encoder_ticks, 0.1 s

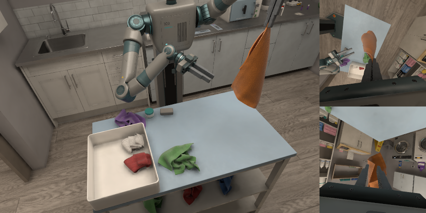R joints 48 25 -55 140 -164 79 45, 574 33 1168, 75 58 -31, -61 79 -1, 30. L joints 134 18 -119 47 138 -96 145, 714 177 1461, 12 -23 -97, 89 46 0, 3. Torso joints 794. Base. Camera 1363 -399 1761, -74 15 -66, 26 96 -7
2597,2330,1428,3643,180,2941,2558,30,3570,2253,691,2587,3619,951,3692,3,794,0,0,2048

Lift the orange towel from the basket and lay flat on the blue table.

2636,2310,1431,3622,237,2986,2560,30,3570,2253,690,2586,3619,951,3693,3,794,0,0,2048
